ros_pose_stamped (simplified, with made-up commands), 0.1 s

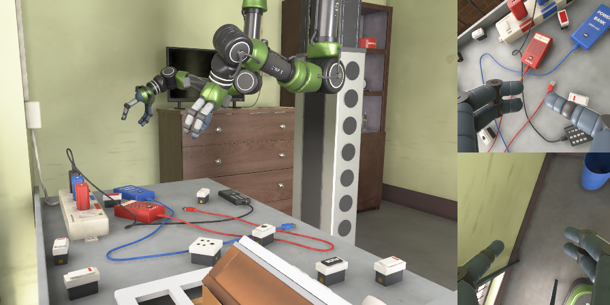R 504 -484 905, 43 -27 -86, -84 -47 -27, 78, tips 0 -48 145, 12 47 147, -12 47 147. L 501 254 905, 52 3 -85, -45 -84 -30, 24, tips 0 21 129, 12 -20 131, -12 -20 131. Base. Camera 782 1070 1003, -42 -90 -16, -91 42 0
right_pose: {position: {x: 0.5042, y: -0.4835, z: 0.9054}, orientation: {x: -0.816, y: 0.514, z: -0.264, w: 0.002}}
right_gripper: {position: 0.0777}
right_thumb: {thumb_x: 0.0000, thumb_y: -0.0479, thumb_z: 0.1454}
right_index: {index_x: 0.0115, index_y: 0.0472, index_z: 0.1466}
right_middle: {middle_x: -0.0115, middle_y: 0.0466, middle_z: 0.1465}
left_pose: {position: {x: 0.5010, y: 0.2540, z: 0.9054}, orientation: {x: -0.925, y: 0.268, z: -0.255, w: 0.088}}
left_gripper: {position: 0.0241}
left_thumb: {thumb_x: 0.0000, thumb_y: 0.0213, thumb_z: 0.1292}
left_index: {index_x: 0.0115, index_y: -0.0200, index_z: 0.1310}
left_middle: {middle_x: -0.0115, middle_y: -0.0198, middle_z: 0.1306}
base: {forward: 0.0000, left: 0.0000, turn_left: 0.000}

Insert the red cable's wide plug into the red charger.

right_pose: {position: {x: 0.5042, y: -0.4836, z: 0.9061}, orientation: {x: -0.816, y: 0.514, z: -0.264, w: 0.002}}
right_gripper: {position: 0.0776}
right_thumb: {thumb_x: 0.0000, thumb_y: -0.0481, thumb_z: 0.1455}
right_middle: {middle_x: -0.0115, middle_y: 0.0474, middle_z: 0.1465}
left_pose: {position: {x: 0.5010, y: 0.2541, z: 0.9029}, orientation: {x: -0.925, y: 0.273, z: -0.250, w: 0.086}}
left_gripper: {position: 0.0242}
left_thumb: {thumb_x: 0.0000, thumb_y: 0.0206, thumb_z: 0.1291}
left_index: {index_x: 0.0115, index_y: -0.0201, index_z: 0.1309}
left_middle: {middle_x: -0.0115, middle_y: -0.0199, middle_z: 0.1305}
base: {forward: 0.0000, left: 0.0001, turn_left: 0.000}
